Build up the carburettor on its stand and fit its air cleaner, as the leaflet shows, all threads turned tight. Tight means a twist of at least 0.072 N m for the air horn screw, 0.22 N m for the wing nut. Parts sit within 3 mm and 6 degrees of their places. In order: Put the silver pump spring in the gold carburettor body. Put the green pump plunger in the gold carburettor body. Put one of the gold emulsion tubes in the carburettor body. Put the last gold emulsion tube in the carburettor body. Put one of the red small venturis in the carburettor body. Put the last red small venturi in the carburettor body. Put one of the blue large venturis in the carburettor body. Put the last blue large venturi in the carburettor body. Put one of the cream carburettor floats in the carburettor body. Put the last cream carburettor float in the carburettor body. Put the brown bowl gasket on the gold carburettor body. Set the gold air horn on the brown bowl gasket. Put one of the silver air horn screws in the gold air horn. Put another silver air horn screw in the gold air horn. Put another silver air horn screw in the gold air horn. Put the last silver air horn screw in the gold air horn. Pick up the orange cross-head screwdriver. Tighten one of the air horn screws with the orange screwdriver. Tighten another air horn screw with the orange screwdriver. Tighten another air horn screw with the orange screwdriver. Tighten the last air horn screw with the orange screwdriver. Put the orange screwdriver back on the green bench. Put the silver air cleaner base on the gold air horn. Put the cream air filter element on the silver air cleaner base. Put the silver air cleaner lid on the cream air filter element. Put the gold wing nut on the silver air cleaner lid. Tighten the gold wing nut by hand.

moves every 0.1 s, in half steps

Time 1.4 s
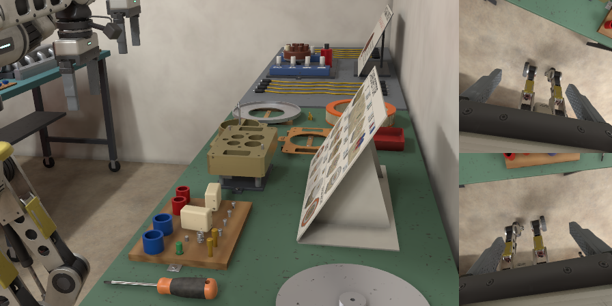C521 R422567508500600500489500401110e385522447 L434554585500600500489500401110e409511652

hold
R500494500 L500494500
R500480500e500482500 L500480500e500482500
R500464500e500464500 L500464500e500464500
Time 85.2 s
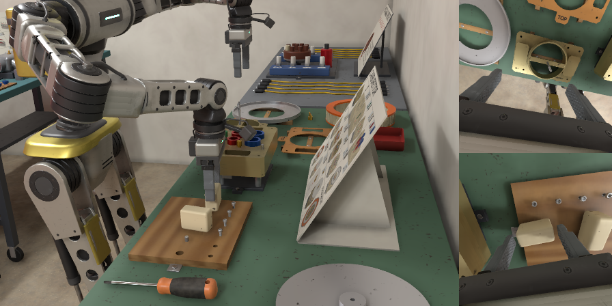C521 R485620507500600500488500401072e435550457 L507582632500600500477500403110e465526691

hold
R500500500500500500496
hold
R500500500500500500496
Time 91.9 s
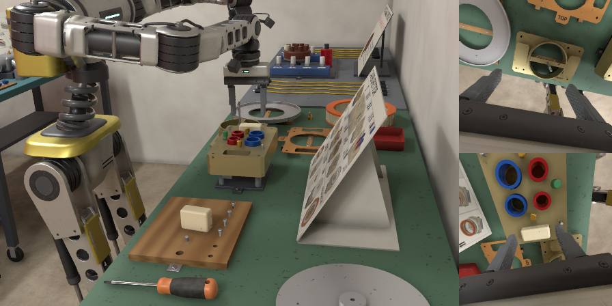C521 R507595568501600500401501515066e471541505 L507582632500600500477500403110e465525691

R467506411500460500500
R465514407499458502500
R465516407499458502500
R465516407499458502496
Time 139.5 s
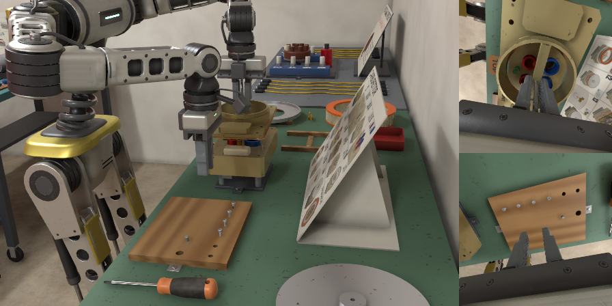C521 R483599488500600500476500403025e423537449 L504589558499600499597501475014e500519629

R501494584 L514494594
R501494599500500500506 L514494594
R502494605 L513494591
R503494606500500500505 L513494591e473496584
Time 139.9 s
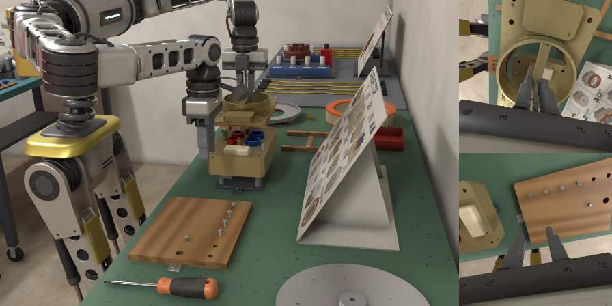C521 R483598509500600500476500403036e435539455 L507589579499600499597501475014e497519649

R503492606 L512494593e468500580
R502492605500500500506 L513494591500500500500e462502580
R502494605 L513496591e458504577
R502494605500500500505 L513494585e456508570
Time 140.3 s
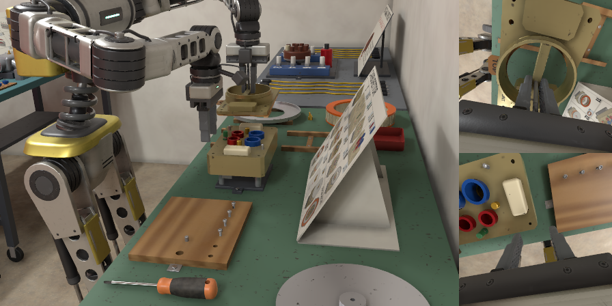C521 R484596533500600499476499403047e452541468 L510588600499600499597500475014e488519668

R503492606 L510496570e464508550
R503494601 L508494550e472506537
R502502577 L504494524e486500517
R501510550 L501496506
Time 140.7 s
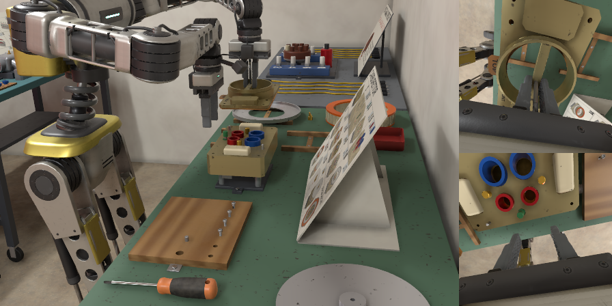C521 R484595554499600499476499403052e464541485 L512588611499600499597501475014e482521676

R501508524
R501502506501500498503
hold
R498500499
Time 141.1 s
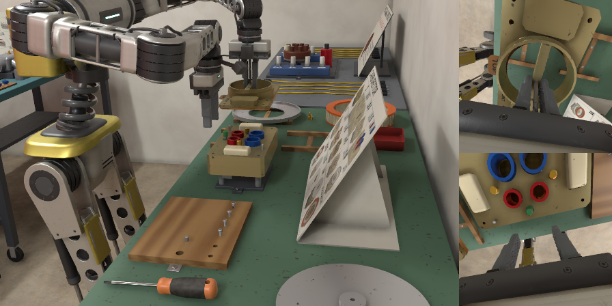C521 R484596557500600499476499403055e465542488 L512588611499600499597501475014e482521676

hold
hold
R497498500499500492500
R497494500497500482500
R496492502493500474500
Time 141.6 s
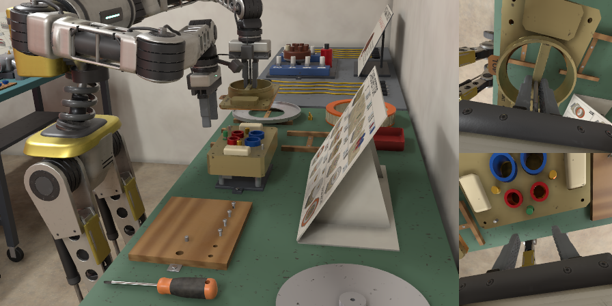C521 R484596557507600499476500403055e465541487 L512588611499600499597501475014e482521676

R493490502491500467500 L498494496
R492486504489500463500 L499496476
R492486504489500463500 L498496455
R493488502491500464500 L501496439
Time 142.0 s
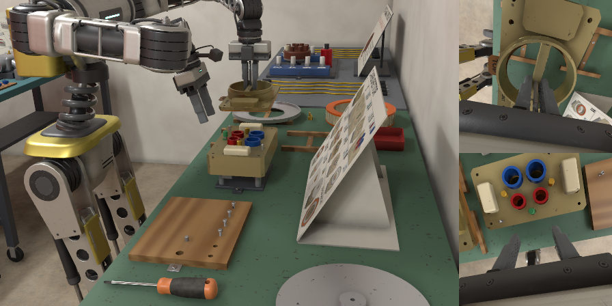C521 R482593558533594491476500403055e467538491 L511588606499600499597501475014e485520672

R493488502492500465500 L500496430
R495488503493500474500e512478526 L496496429
R496490502496500483500e509476520 L496494429
R497496500498500490500e504486511 L494494428e527488439
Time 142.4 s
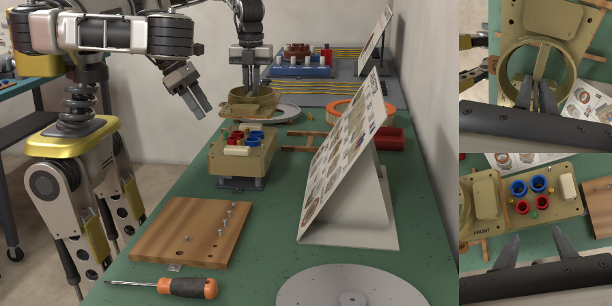C521 R481591558552585487476500403055e469534496 L511588591499600499597501475014e493519659

L490496427e525490435
R500500500 L487496430497502500500e520496441
L486496432e517500441
L485494430e514498442
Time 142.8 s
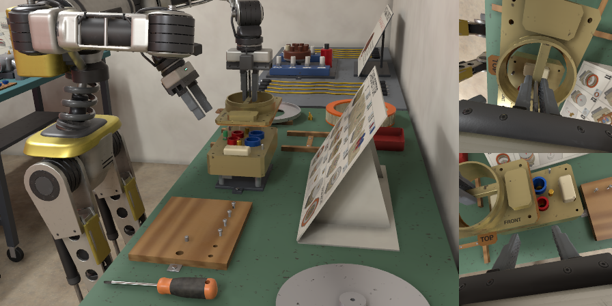C521 R481591558553584487476500403055e470533497 L509588575499600498597501475014e498519645

L483494429497500500500e511496439
L482496431
L481496432
L483494442497502500500
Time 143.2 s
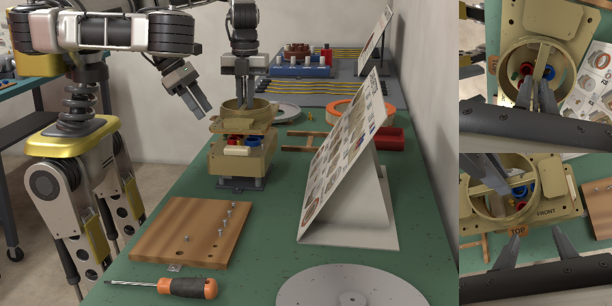C521 R481591558553584487476500403055e469533497 L505588559498600497597501475014e500519631

L487494453
L492496475
L498496493
hold
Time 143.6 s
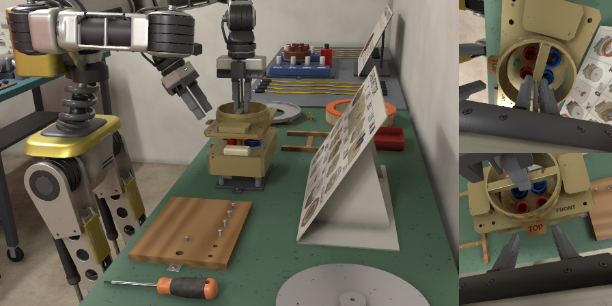C521 R481591558553584487476500403055e469533497 L504588552498600496597501474014e500519625

hold
hold
hold
R507512498
R514526496
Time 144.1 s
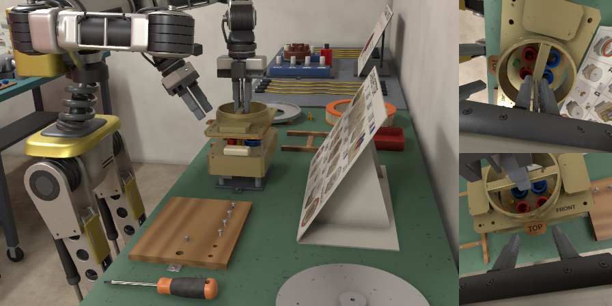C521 R482592558553584487476500403055e469534496 L504588553498600496597501474014e500519626

R515530494499500502500
R511526496
R507516498
hold
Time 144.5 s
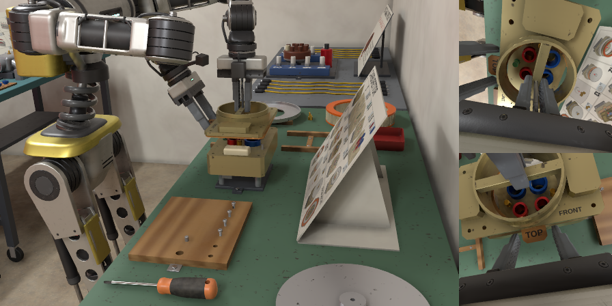C521 R484597557552584487476499403055e469536496 L504588553498600496597501474014e500519626

hold
R500498500500500500492
hold
R500500500500500500492
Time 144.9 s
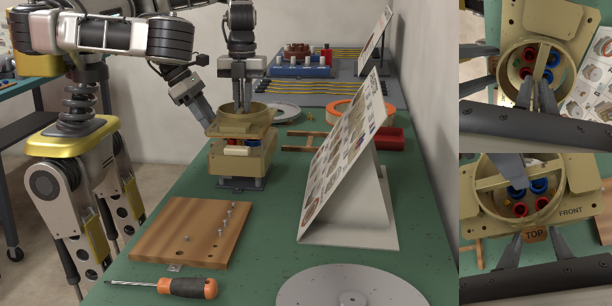C521 R485597557552584487476499403047e469536495 L504588553498600496597501474014e500519626

hold
R500500500498500499492
hold
R500498500500500500492
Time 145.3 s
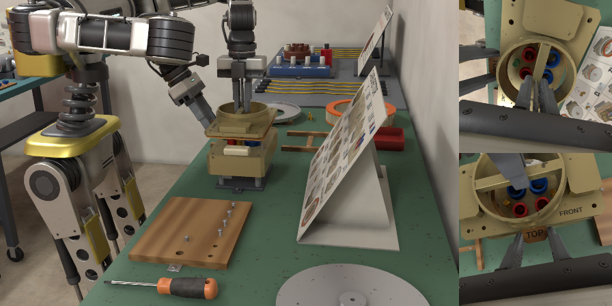C521 R485598557553584486476499403039e469536496 L504588553498600496597501474014e500519626

hold
hold
hold
L500494500
L500492500
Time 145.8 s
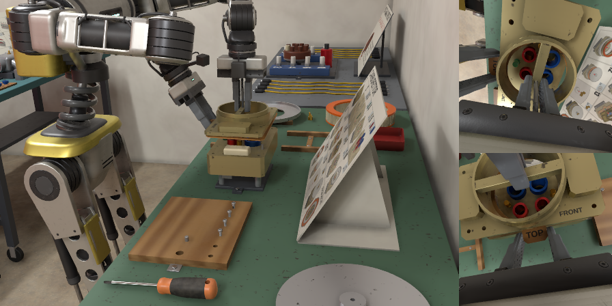C521 R485597557552584486476499403039e469536496 L504588553498600496597501474014e500519626

L500490500
hold
L500492500
L500492500
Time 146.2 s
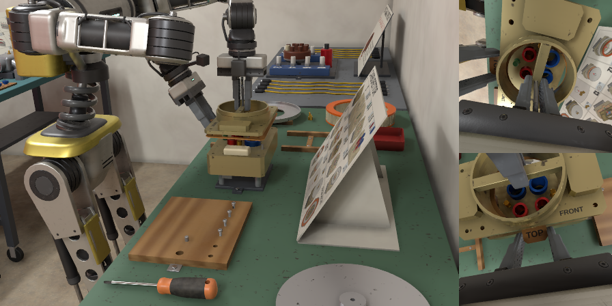C521 R485597557552584486476499403039e469536496 L504587553498600496597501474014e500519626

hold
hold
hold
R500508500 L497482500
R500516500 L497470500
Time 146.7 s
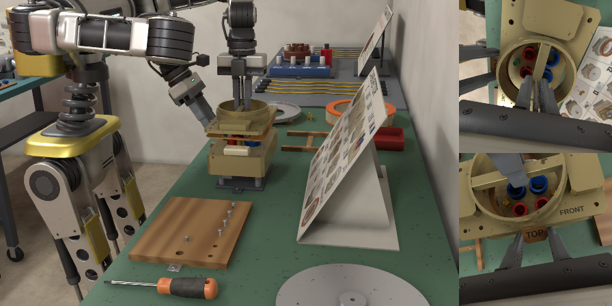C521 R485598557552584486476499403039e469536496 L504586553498600496597501474014e500518626

R500516500 L500468500
R499514502 L500472500
R499508502503498500500 L500482500
hold
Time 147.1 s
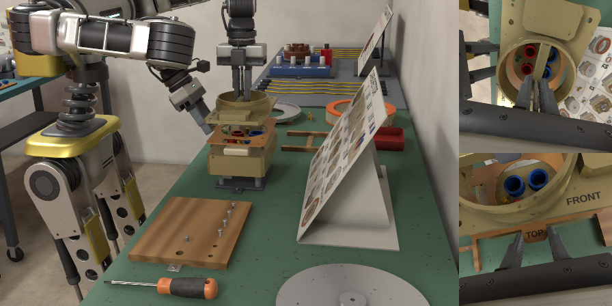C521 R485601558552584487476500403039e469538496 L504581553498600496597501474014e500516626

R500498500500500500500
hold
hold
R500500500
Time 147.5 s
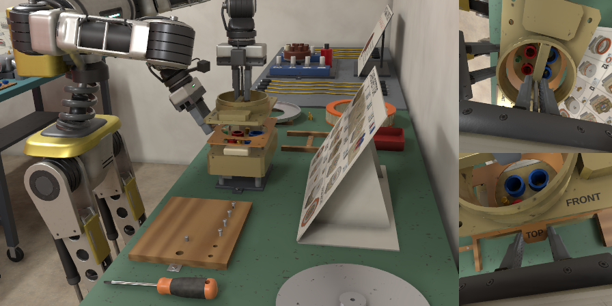C521 R485601558552584487476500403039e469538496 L504581553498600496597501474014e500516626

R500504500500500497500 L500494500
R500508500498500496500
R499510502498500496500
R499510502
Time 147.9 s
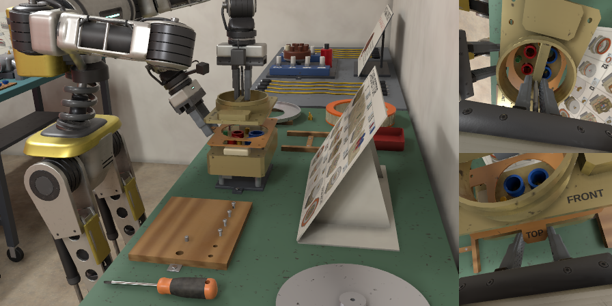C521 R485603558554583487476500403039e469539497 L504581553498600496597501474014e500516626

R500512500
R498512499
R498510499
R500510500
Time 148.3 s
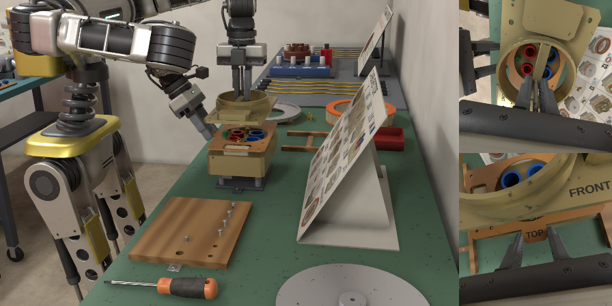C521 R485605557554583487476500403039e469540497 L504581553498600496597501474014e500516626

R500510500
R500512500
R500512500
R500510500
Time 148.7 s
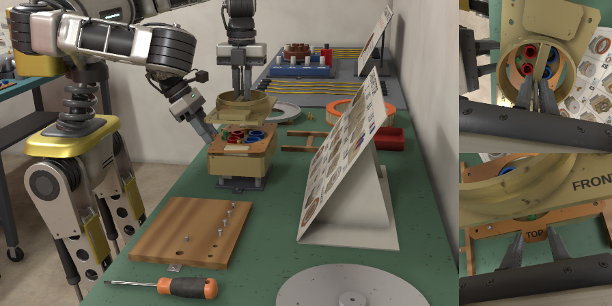C521 R485607558555583486476499403039e469541497 L504581553498600496597501474014e500516626

R500506500
hold
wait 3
R499502502502502501500
hold
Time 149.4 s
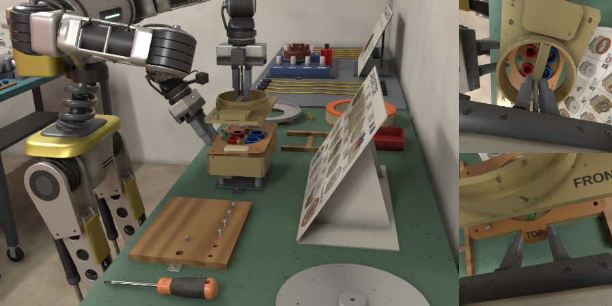C521 R485608558555583487476500403039e469542497 L504581553498600496597501474014e500516626

R500500500502500504500
R500500500501500506500
R500500500502500504500
R500502500502500504500
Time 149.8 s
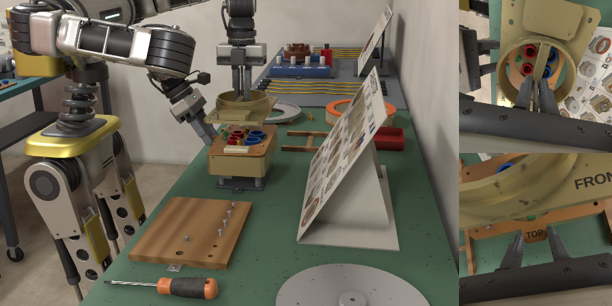C521 R485608558552585488476501403039e469542496 L504581553498600496597501474014e500516626

R500500500502500504500
R500500500500500503500
R500500500500500503500
hold
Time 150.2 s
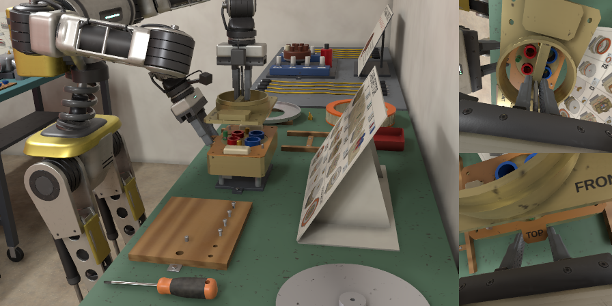C521 R485608558549586489476501403039e468541495 L504581553498600496597501474014e500516626

hold
R500502500500500500513
hold
hold
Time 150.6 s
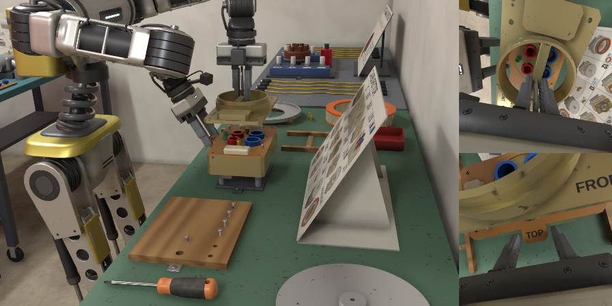C521 R485609558549586489476501403052e468542495 L504581553498600496597501474014e500516626

hold
R497494500 L498500499
R487478503 L500516497500498500500
R479464503 L501532496
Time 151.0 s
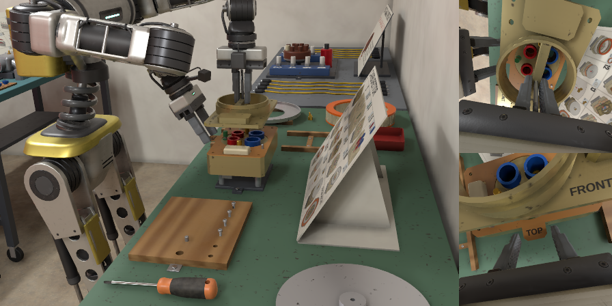C521 R483605558549586489476501403052e468541495 L504584552498600496597501475014e500517626

R476460507 L501538496502498501500
R479464506 L501538496502496501500
R487480503 L500532497
L498524499
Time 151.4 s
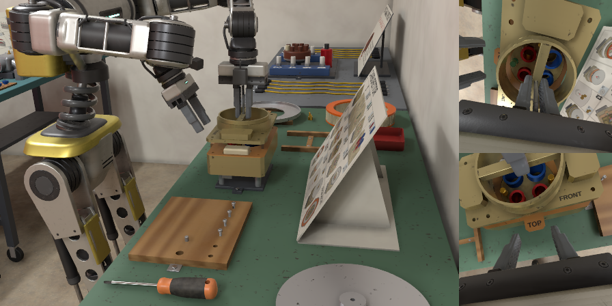C521 R480599559549586489476501403052e469537496 L504593551498600496597502476014e501522624

L500510500
hold
hold
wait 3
L499500502
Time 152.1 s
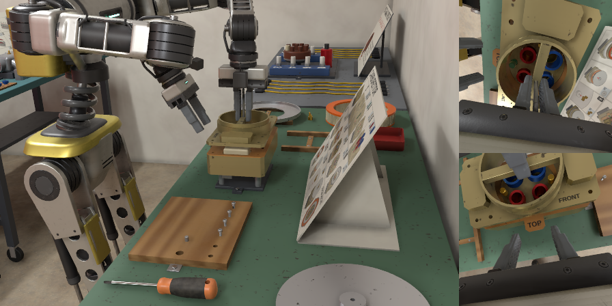C521 R480599559549586489476501403052e469537496 L504594551498600496597501476014e501523624

L499506502500502497500
L500508500
L500506500
L500506500
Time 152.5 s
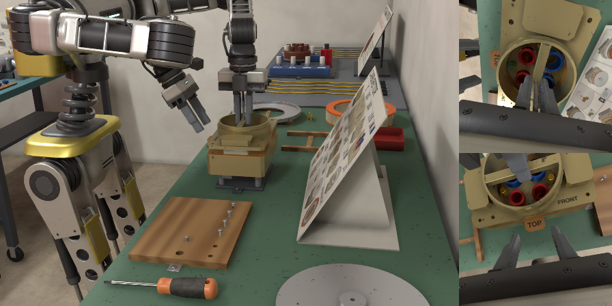C521 R480600559549586489476501403052e469537496 L504596551499600496597500475014e501524624

L499504502
L500504500
L500506500
L500508500
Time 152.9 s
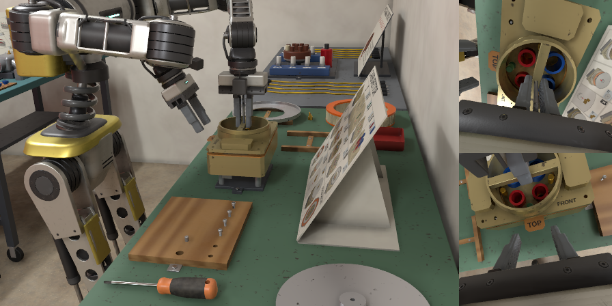C521 R480599559549586489476501403052e469537496 L504598551499600496597500476014e501525623

L499504502
hold
L500496500
hold
R500500500500500500497 L500500500500500500518
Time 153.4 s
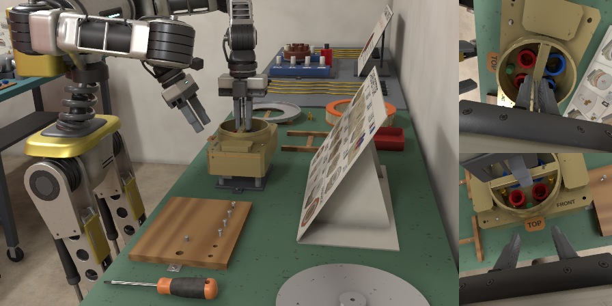C521 R480599559549586489476501403052e469537496 L504599551499600496597500476014e501525623

R494504482500500503500
R486508457501500508497
R479514434503500513500 L498480499e499484502
R473520416504500517496 L498452499e496466505
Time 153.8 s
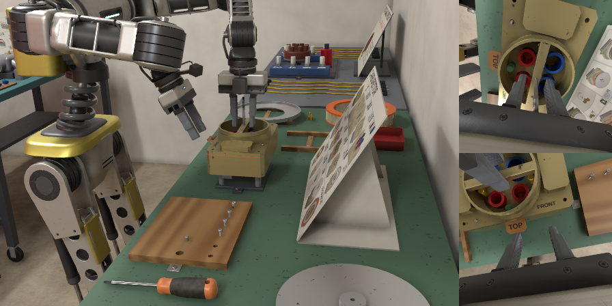C521 R476602548543590490476501403042e465537486 L504596551499600496597500476032e501524623

R470522408504500517500 L499424502
R469522405504500517495 L499406504
R476522406505500519500 L501408521500510500500
R482524405505500522494 L502428545502526501500
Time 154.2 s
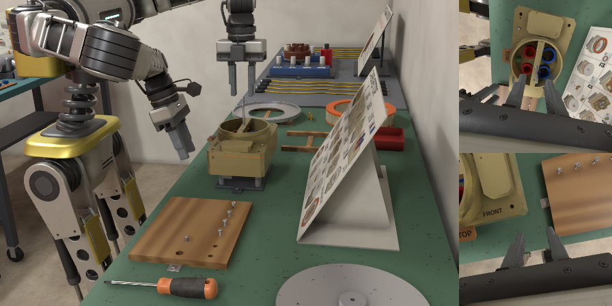C521 R471607526530595494476501403031e448535464 L504577555499600496595500470032e499514627

R498526408505500522500 L504458573502540501500
R518526412505500522496 L504486593501552498500
R547526427505500522500 L506500603501560498500
R570524446503500521496 L506506606501560498500
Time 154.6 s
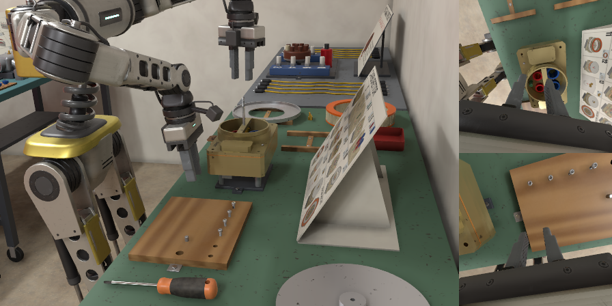C521 R477613509513599498476501403023e433533453 L505573575498600497576499435032e497514646

R584522463502498520500 L506510606501560498500e470512597
R586520474503498518500 L505508608503560500500
R571522483503500513500 L505506608503560500500
R547526487502500507500 L505508608501560498500
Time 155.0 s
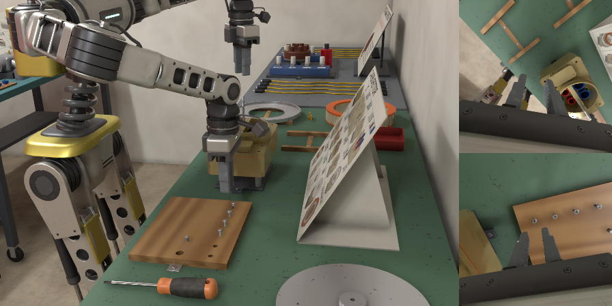C521 R494618504501600500476500403023e443534459 L506575599499600499539499408032e488518667

R524520493 L505506605501560498500
R507506498500500500500 L505506605501562498500
R500500500 L506506606501562498500
L506508606501560498500
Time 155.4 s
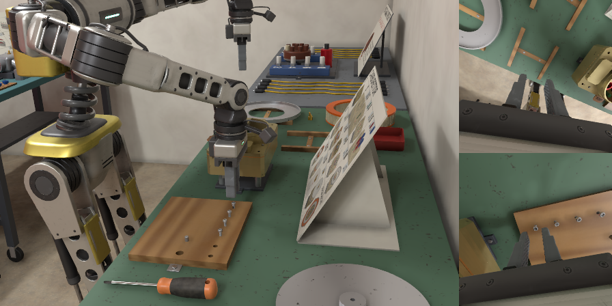C521 R496620503500600500476500403023e445536461 L507577623500600499494499400032e473524685

L502518579503546500500
L501530542503526500500
L502526517
L501512506
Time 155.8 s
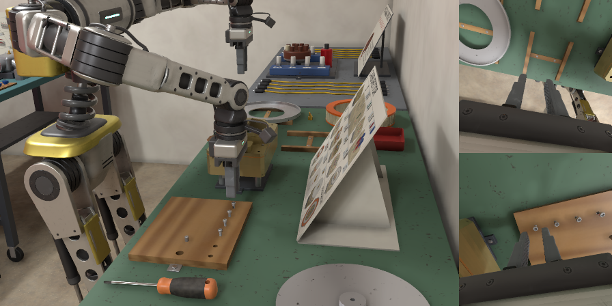C521 R496620503500600500476500403023e445536461 L507582632500600500477500403032e465527691

L500502500500502500500
hold
hold
R501512498
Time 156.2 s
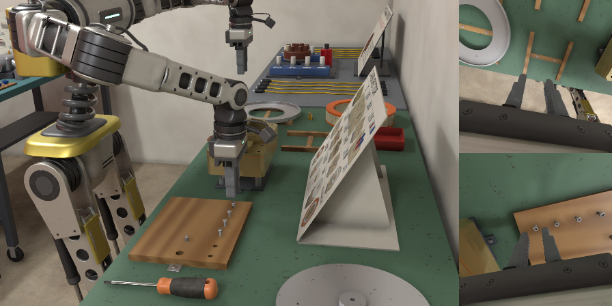C521 R496620503500600500476500403023e445536461 L507582632500600500476500403032e465527691

R501524498
R500530500
R500526500
R500516500
